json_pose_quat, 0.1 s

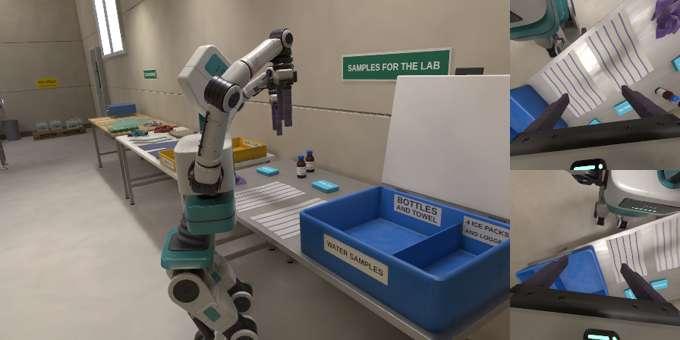R 332 -169 492, 0 0 -100, 0 100 0, 128. L 361 270 378, 0 0 -100, 0 100 0, 128. Base. Camera 146 -1412 687, 6 96 -28, 99 -8 -7
{"right": {"position": [0.332, -0.169, 0.492], "rotation": [0.000, 0.000, 1.000, 0.000], "gripper": 0.128}, "left": {"position": [0.361, 0.270, 0.378], "rotation": [0.000, 0.000, -1.000, 0.000], "gripper": 0.128}, "base": [0.000, 0.000, 0.000]}

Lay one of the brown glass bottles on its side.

{"left": {"position": [0.362, 0.279, 0.371], "rotation": [0.010, 0.035, -0.999, 0.002], "gripper": 0.100}}
